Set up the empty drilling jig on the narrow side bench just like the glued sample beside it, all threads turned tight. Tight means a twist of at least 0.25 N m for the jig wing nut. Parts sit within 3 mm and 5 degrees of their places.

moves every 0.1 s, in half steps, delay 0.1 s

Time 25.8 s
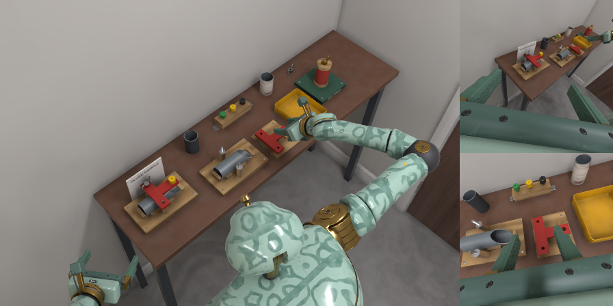C554 R542824512449566555574501568056e629770443 L427778373511545589599499489110e414815287

R501582497
R502566499
R499548498
R499530498
R499514498
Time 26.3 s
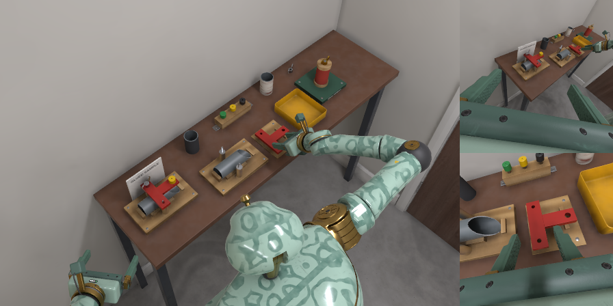C554 R542842512449566555574501568056e626775447 L427778374511545589599499489110e414814287

R502504499
hold
hold
R494516505
R487532511
R486544513500498500500
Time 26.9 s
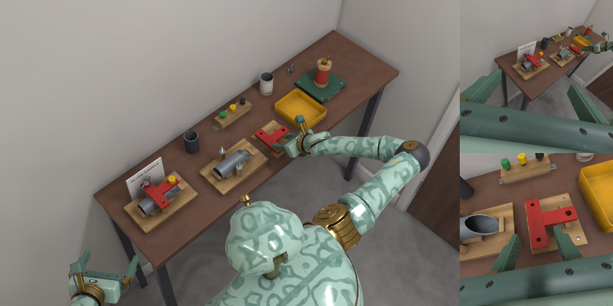C554 R541845512449566555574501568056e624778449 L427778373511545589599499489110e414815287

R488546512
R493538508
R494526505
R496512502
R500504500
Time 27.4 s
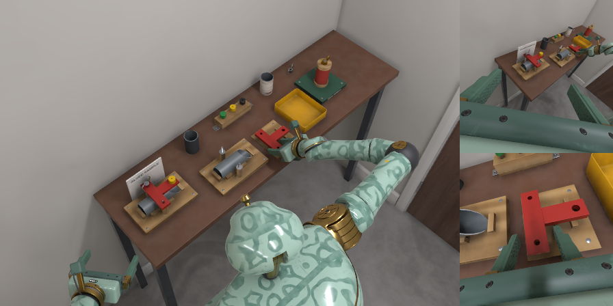C554 R539855515448566555573501568056e621783452 L427778374511545589599499489110e414815287

hold
hold
R500498500500500500460
R500498500500500500460
R500498500500500500461
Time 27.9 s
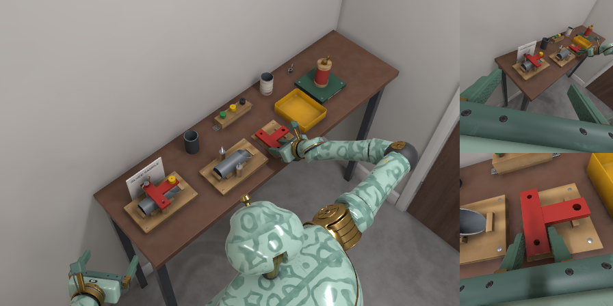C554 R539855515448566555573501568033e621784452 L427778374511545589599499489110e414815287

hold
R500496500
R499478498
R496456497
R486430489
R467418478
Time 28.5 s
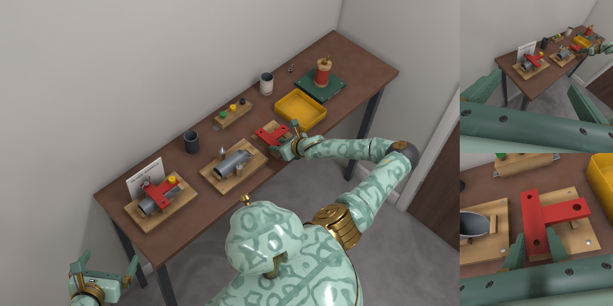C554 R539851515449566555573501568034e622782451 L427778374511545589599499489110e414815287

R446428462
R427446451
R416462445
R412470442
R414472442e445540538
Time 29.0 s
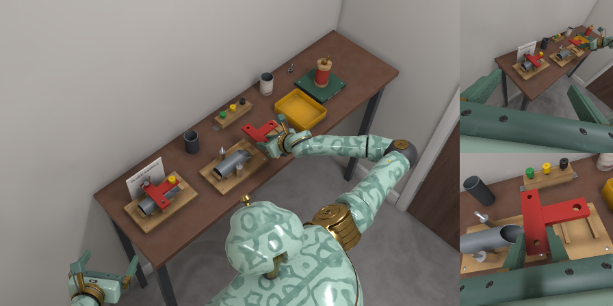C554 R524836505449566555573500568034e619783454 L427778374511545589599499489110e414814287

R420474445e440534538
R430480452e442530532
R442490459e448528525
R465504474501500502500e465520515
R485514487
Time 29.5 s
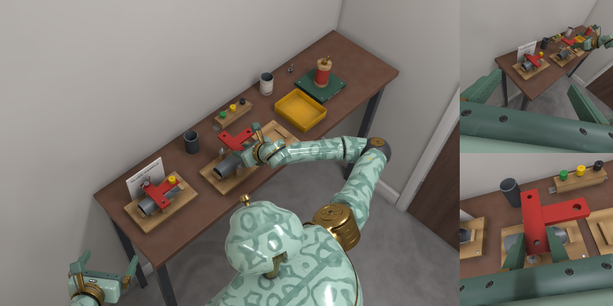C554 R504831492449566555573501568034e605792463 L427778374511545589599499489110e414814287

R496512495
R499504498
hold
R502498499503500501500
hold
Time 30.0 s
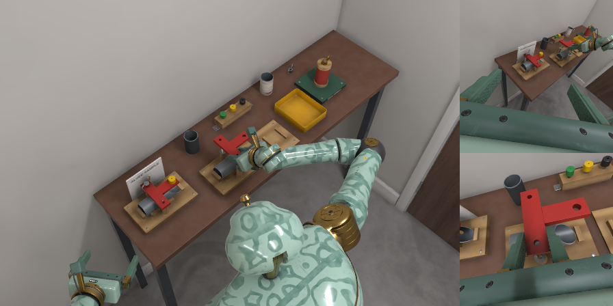C554 R502833491448566555573501568034e603794463 L427778374511545589599499489110e414814287

hold
R507504488500500500500
R511512477
R510516480
R504518489
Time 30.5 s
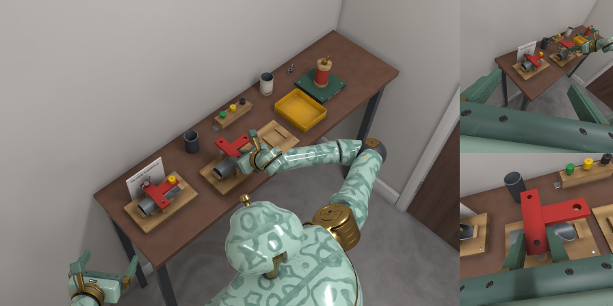C554 R503835488448566555573501568034e604794463 L427778374511545589599499489110e414815287

R501524497499500498500
R501528497
R502526499
R502522499
R500512500
